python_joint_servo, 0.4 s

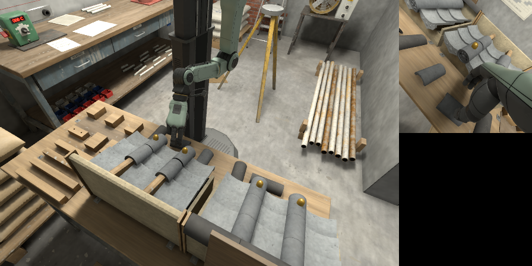R joints 94 -10 115 16 -71 -28, 123 -412 82, -1 -1 -100, 39 -92 1, 67, tips 19 13 149, 31 100 150, 8 99 150, -13 48 79. Torso joints 715. Base. Camera 557 -910 788, -38 58 -72, 81 58 3
arm.servo_j([1.641, -0.178, 2.002, 0.287, -1.237, -0.490])
arm.gripper.move(0.067)
arm.move_thumb(0.019, 0.013, 0.149)
arm.move_index(0.031, 0.100, 0.150)
arm.move_middle(0.008, 0.099, 0.150)
arm.move_ring(-0.013, 0.048, 0.079)
torso.move(0.715)
base.move(0.000, 0.000, 0.000)

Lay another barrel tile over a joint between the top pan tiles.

arm.servo_j([1.617, -0.223, 1.968, 0.225, -1.143, -0.366])
arm.gripper.move(0.068)
